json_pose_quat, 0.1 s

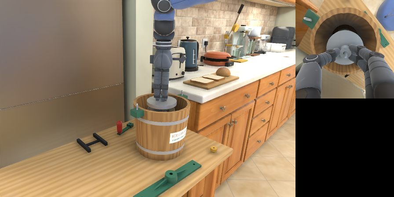R 532 -739 242, -1 0 -100, -22 98 1, 22, tips 0 -24 176, 15 20 177, -15 22 178. Base. Camera 290 38 513, 34 -88 -34, -93 -37 2
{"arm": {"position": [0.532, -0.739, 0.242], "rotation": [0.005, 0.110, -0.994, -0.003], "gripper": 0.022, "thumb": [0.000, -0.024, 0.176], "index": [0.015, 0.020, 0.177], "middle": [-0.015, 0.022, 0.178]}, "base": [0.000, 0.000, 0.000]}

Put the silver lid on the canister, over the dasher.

{"arm": {"position": [0.532, -0.739, 0.223], "rotation": [0.004, 0.110, -0.994, -0.003], "gripper": 0.007, "thumb": [0.000, -0.008, 0.170], "index": [0.015, 0.009, 0.173], "middle": [-0.015, 0.009, 0.174]}}
